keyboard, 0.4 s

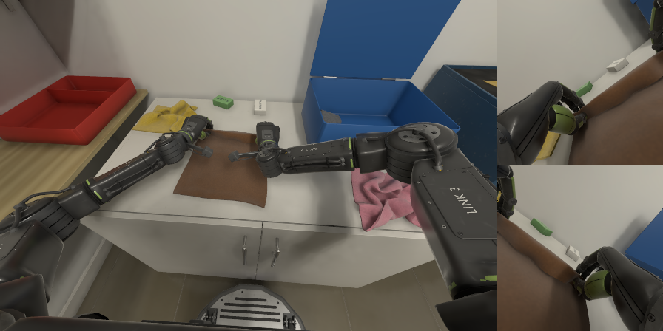R 47 459 539, 1 78 62, 1 -62 78, 2, tips 17 45 122, 21 63 127, 4 62 127, -13 54 122, -27 56 109. L -154 458 573, 16 78 61, -21 63 -75, 3, tips 17 -44 122, 21 -63 127, 4 -61 127, -13 -54 122, -27 -55 109. Base. Head 3 49. Camera 484, 0 75 66, 100 0 0

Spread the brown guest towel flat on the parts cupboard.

R> z14 thumb -4 -26 9 index 1 14 4 middle -1 9 3 ring 0 8 0 little 0 8 0 L> z13 thumb -3 27 8 index 1 -14 4 middle 0 -9 2 ring 1 -7 0 little -1 -8 0
